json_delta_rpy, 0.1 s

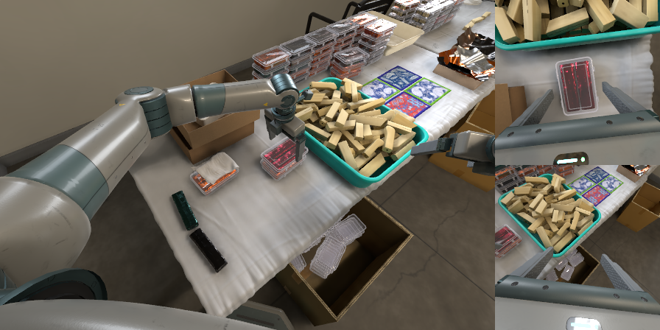R 592 -382 281, 59 -4 -81, -7 -100 0, 119. L 695 5 110, 16 -13 -98, -62 -78 0, 122. Base. Head 13 53. Camera 129 14 733, 59 13 -80, 22 -98 0

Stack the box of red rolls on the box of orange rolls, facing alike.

{"left": {"position": {"x": -9.9, "y": 8.1, "z": 17.4}}}
